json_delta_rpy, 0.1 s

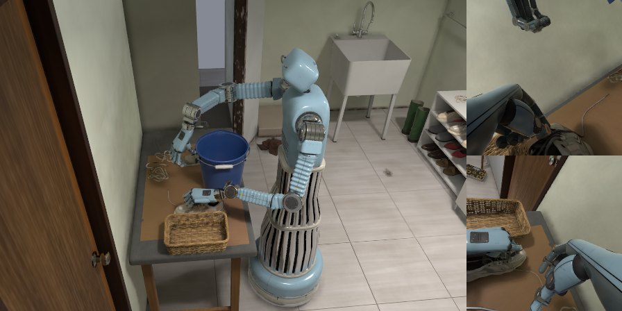R 572 10 286, -41 -29 -87, 71 49 -50, 60, tips 16 50 128, 25 128 127, 6 127 127, -11 128 123, -27 131 106. L 573 123 88, 29 -19 -94, -95 9 -31, 0, tips 18 -79 127, 17 -100 127, 7 -70 82, -9 -63 72, -20 -61 63. Camera 526 1556 1477, -9 -79 -61, -99 10 1

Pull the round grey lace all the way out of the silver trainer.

{}
